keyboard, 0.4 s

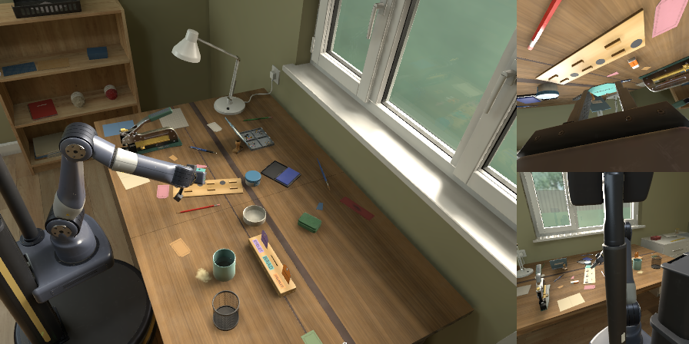R -191 1074 1173, 10 67 74, -99 0 14, 47. Base. Camera 1929, 4 66 75, 100 -5 0

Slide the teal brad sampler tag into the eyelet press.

> a13 r12 s3 e10 x10
